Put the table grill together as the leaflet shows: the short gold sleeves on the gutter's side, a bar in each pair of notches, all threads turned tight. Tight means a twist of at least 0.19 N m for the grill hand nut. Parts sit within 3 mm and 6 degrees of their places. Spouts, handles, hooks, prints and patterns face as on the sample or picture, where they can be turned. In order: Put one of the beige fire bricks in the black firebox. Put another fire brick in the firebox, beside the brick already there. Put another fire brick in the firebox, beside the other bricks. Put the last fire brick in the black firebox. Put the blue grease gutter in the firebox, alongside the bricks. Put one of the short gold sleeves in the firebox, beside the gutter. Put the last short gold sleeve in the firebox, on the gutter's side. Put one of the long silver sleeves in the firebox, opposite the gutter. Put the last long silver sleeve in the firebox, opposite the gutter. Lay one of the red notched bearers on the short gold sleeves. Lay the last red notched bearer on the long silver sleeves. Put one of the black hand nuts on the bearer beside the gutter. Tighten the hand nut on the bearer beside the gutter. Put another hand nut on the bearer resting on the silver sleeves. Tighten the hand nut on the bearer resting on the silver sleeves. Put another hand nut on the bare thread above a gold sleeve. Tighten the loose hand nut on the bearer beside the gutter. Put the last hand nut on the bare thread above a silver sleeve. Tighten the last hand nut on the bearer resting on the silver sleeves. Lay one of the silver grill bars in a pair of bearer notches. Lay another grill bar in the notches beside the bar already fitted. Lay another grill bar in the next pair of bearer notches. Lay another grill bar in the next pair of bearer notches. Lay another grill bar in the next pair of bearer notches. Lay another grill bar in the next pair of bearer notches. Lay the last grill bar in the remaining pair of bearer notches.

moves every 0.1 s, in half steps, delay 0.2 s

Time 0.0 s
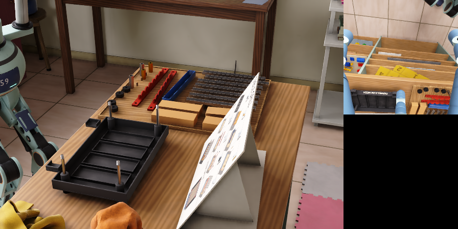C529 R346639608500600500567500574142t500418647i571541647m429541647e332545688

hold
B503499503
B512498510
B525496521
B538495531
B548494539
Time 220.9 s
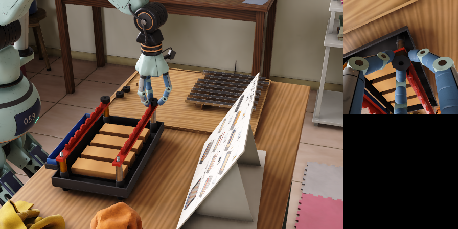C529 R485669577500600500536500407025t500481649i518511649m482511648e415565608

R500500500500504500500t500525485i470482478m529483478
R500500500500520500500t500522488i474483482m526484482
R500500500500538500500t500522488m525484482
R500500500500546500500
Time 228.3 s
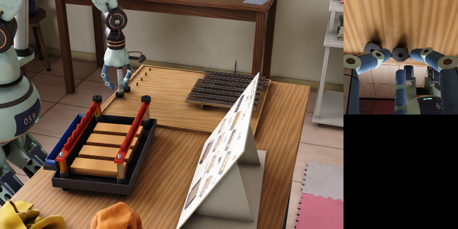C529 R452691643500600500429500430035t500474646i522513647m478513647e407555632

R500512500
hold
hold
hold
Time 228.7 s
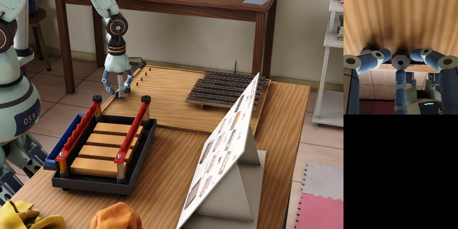C529 R453696643500600500429500430035t500474646i522513647m478513647e411558632

Rt500505500i496497500m505497500
hold
Rt500505500i496497500m505497500
Rt500505500i495497500
Rt500503499i495497498m505497498
Rt500507496i490495494m511494494
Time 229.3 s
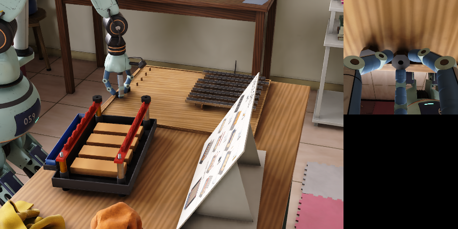C529 R453696643500600500429500430027t500479647i519510647m482511647e411558632

Rt500510495i486492492m515491492
Ri487493493
R500492500
R500476500
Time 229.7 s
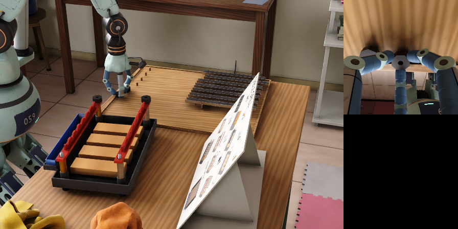C529 R453696643500600500429500430024t500480646i517509646m482510647e411558632

R498458490498496499500
R495440475500490500500
R491434451500484500500
R486442425500474500500
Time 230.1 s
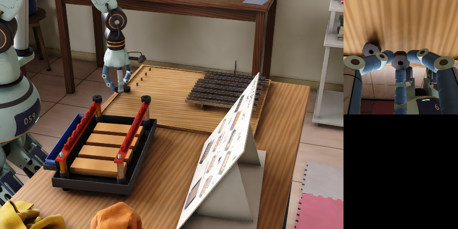C529 R452689642501600500430500428024t500480646i517509646m482510647e407555631

R485450408499468502500
R483454404499468502500
R483454404499468502500
R481454402499466502500
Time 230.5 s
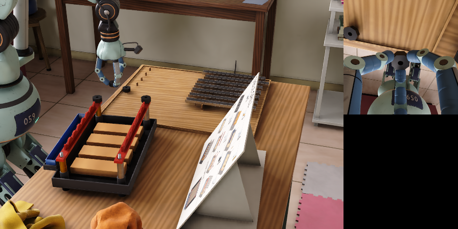C529 R450678628501600500443501418024t500480646i517509646m482510647e394549626

R481454402497466500500
R483456401497466500500
R481468400499466502500
R480480394499464502500
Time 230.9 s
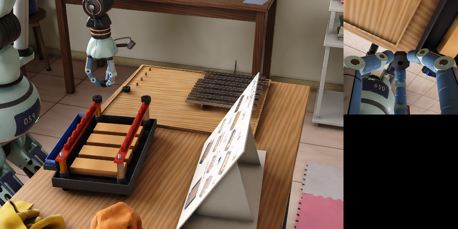C529 R445667604501600500468501405024t500480646i517509646m482510647e385545623

R480490394499464502500
R480494391497464500500
R480496394497464500500
R482496392499462502500
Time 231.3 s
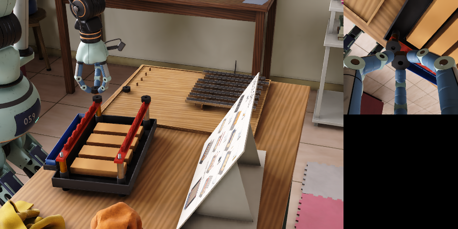C529 R441662581500600501494501400024t500480646i517509646m482510647e384546620

R480496391499462502500
R480496391497464500500
R479496393497462500500i487495495
R480496394499462502500
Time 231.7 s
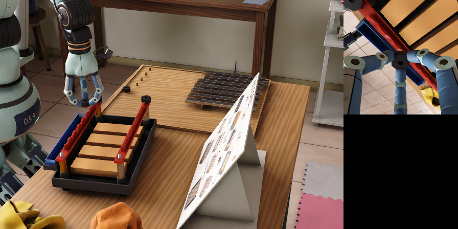C529 R437661558500600501522501402024t500480646i517509646m482510647e388549612

R480496391499464502500
R480494394497464500500
R481496397498464499500
R481500400498464499500
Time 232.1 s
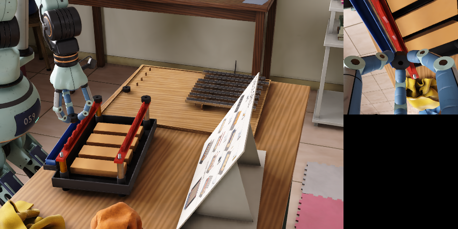C529 R432660535500600500547500412024t500480646i517510646m482510647e392554600

R484510418499472502500
R490522448499482502500
R496522479
R499512494
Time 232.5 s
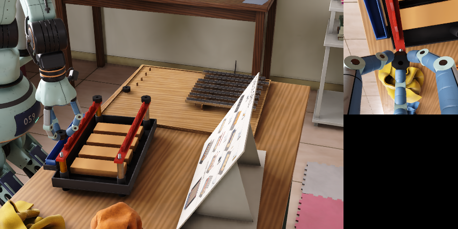C529 R429661515500600501566501425024t500480646i517510646m482510647e393561587

hold
hold
hold
R499512502
R499524502497500500500
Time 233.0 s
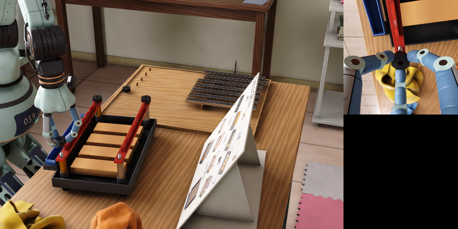C529 R429663514500600500568500426024t500480646i517510646m482510647e394563584

R499524502
R502518501
R500514500
R500514500i488494494
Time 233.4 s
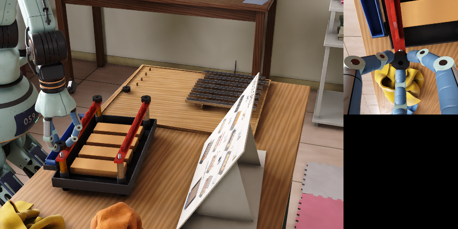C529 R428667514500600499568499426024t500480646i517510646m482510647e395564583

R500514500
R500512500
R500508500
hold
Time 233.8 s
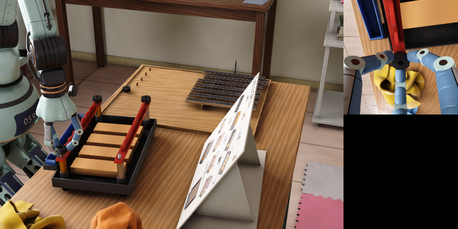C529 R429670514500600499568499426024t500480646i517510646m482510647e395565582

hold
R500500500t500505498i494497497m508496496
R500496500t500499500i500500501m501500500
R500488500501500498500t500498500i502501500m498501500
R498480499501494498500t500497500i503502500m497501500
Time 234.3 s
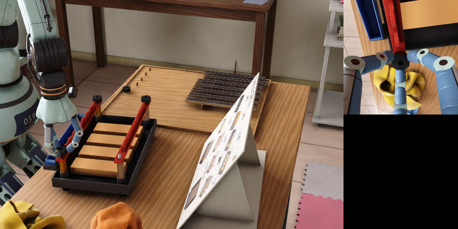C529 R428671514500600499568499426024t500480646i517510646m482510647e396565582

R498484499500458500500i502501499
R500494500500420500500i502502500m498501500
R502498501502404501500t500499500i502501500m499501500
R500500500500402500500
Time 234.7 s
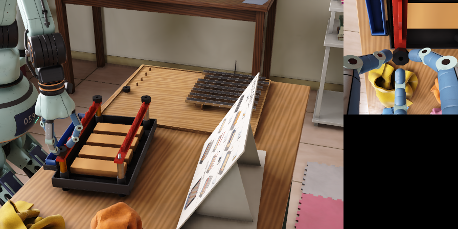C529 R428668514501600499582499442031t500476646i520511646m479511647e395564583

R500500500500400500500
R500500500499400502500
R500500500499398502500t500499500
R500500500500398500500
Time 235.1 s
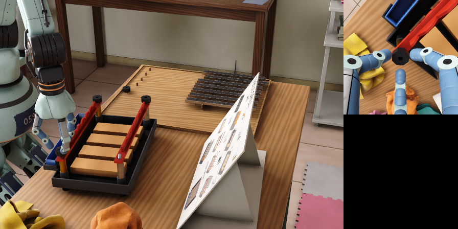C529 R428668514500600500599500512033t500476646i521512647m478512647e395564583

R500500500500400500500
R500500500500400500500
R500500500500402500500
R500500500500400500500
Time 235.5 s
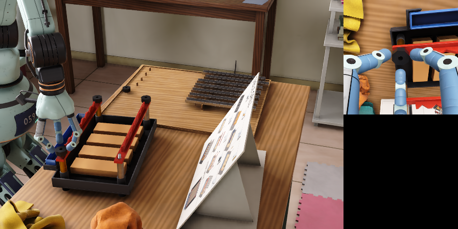C529 R428668514500600500571500571033t500475646i522512647m478512647e395564583

R500500500499400502500
R500500500499408502500
R500500500500442500500
hold
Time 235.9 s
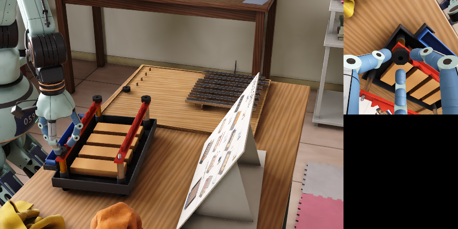C529 R428668514500600500495500600033t500475646i522512647m478512647e395564583

hold
R500500500500500500500
hold
R500502500t500504500i496498500m505498500
R500506500
R500510500t500504500i496498500m505497499
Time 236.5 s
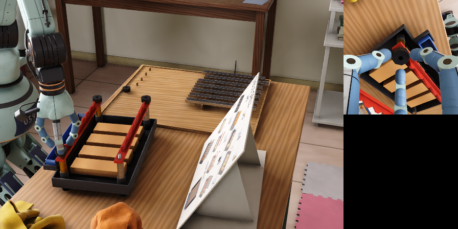C529 R428668514500600500478500597033t500475646i521512647m479512647e395564583

Rt500504500i496498500m505497499
R500502500500508500500t500504500i496498500m503498500
R500500500500546500500t500500501i499500500m501500500
R500502500500588500500t500504498i493496496m507496496
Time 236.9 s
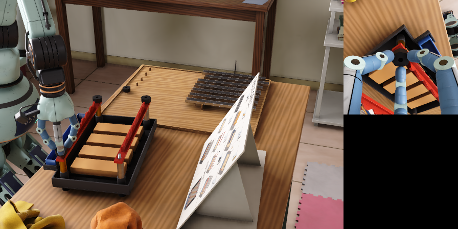C529 R428669514500600500478500598023t500480646i517510647m484509647e395565582

R500502500500608500500t500506497i492495496m509494496
R500502500500610500500m507495497
R500504500500612500500t500504499i492497497m507495497
R498504499500612500500t500504498i491497496m508495496
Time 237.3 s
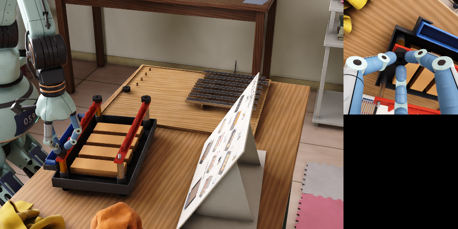C529 R428669514500600500541500591016t500484645i515507645m487508645e395565582

R498504499500614500500t500505498i490496496m509495496
R498504499500612500500t500506498i489495495m510494495
R498504499500612500500t500507497i488495494m511493494
R498504499501610498500i487494493m512492493
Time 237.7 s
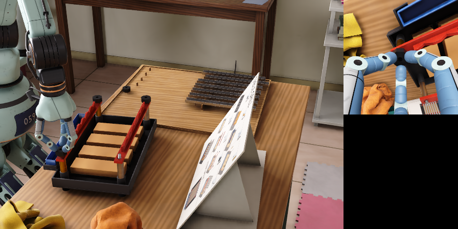C529 R429669514500600499592500540015t500484645i515507646m487508646e395565583

R497504500501612498500t500508496i486493493m513492493
R499504502502612501500t500509496i485493492m514491492
R499504502502612501500t500510495i484492491m515490491
R499504502500612500500i483491490m516490490
